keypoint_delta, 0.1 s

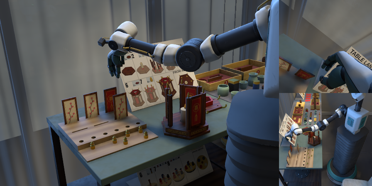R -126 419 1349, 0 100 0, -48 0 88, 21, tips 15 29 125, 24 65 126, 6 65 126, -10 40 67, -21 39 60. Base. Camera 611, -2 36 93, 100 5 0

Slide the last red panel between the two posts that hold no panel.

R500499499501501501501501501t500499500i500500500m500500500r500500500l500500500 B500501526
